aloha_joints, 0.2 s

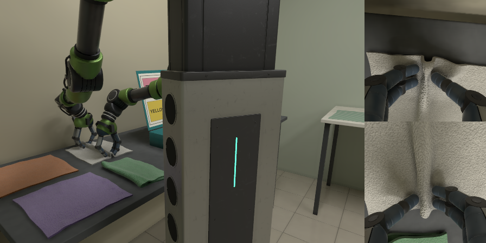R joints -40 31 44 41 -71 90, 472 193 17, 1 -1 -100, 46 -89 2, 19, tips 0 -18 144, 12 19 145, -12 18 145. L joints 13 29 48 40 -70 93, 641 281 17, -1 2 -100, 46 -89 -2, 18, tips 0 18 144, 12 -18 145, -12 -18 145. Torso joints 704. Base. Camera -583 299 399, 89 -38 -23, -40 -92 0
[0.219, 0.510, 0.833, 0.700, -1.227, 1.626, 0.14, 0.000, 0.018, 0.144, 0.012, -0.018, 0.145, -0.012, -0.018, 0.145, -0.698, 0.549, 0.766, 0.711, -1.234, 1.574, 0.15, 0.000, -0.018, 0.144, 0.012, 0.019, 0.145, -0.012, 0.018, 0.145, 0.704, 0.000, 0.000, 0.000]

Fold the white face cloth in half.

[0.220, 0.515, 0.819, 0.702, -1.222, 1.621, 0.30, 0.000, 0.030, 0.146, 0.012, -0.028, 0.147, -0.012, -0.027, 0.147, -0.697, 0.553, 0.754, 0.712, -1.230, 1.569, 0.30, 0.000, -0.029, 0.146, 0.012, 0.026, 0.147, -0.012, 0.027, 0.147, 0.704, 0.000, 0.000, 0.000]
